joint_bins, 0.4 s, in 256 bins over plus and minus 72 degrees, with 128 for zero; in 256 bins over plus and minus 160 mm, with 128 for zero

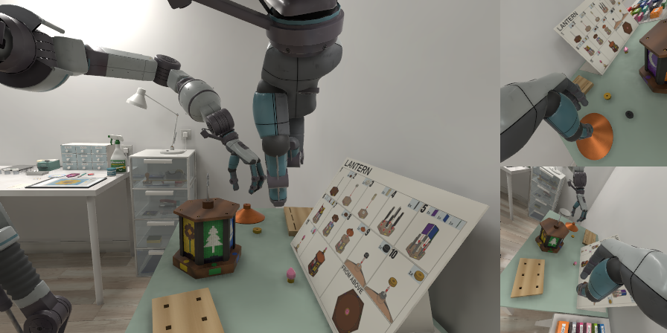R joints 111 64 -102 83 127 -64 -67, 719 -401 286, 1 0 -100, 26 97 0, 3, tips 22 41 153, 24 75 155, 9 54 93. L joints 112 51 -124 105 56 -30 47, 707 198 127, -1 0 -100, -87 49 0, 44, tips 21 -25 153, 33 -90 155, 9 -90 154. Torso joints 522. Base. Camera 657 -726 371, 7 98 -18, 100 -7 2

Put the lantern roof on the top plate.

128 128 128 128 128 128 128 8 128 128 128 128 128 128 128 128 128 124 129 127 121 131 135 121 95 128 128 128 128 128 128 128 128 128 128 128 128 128
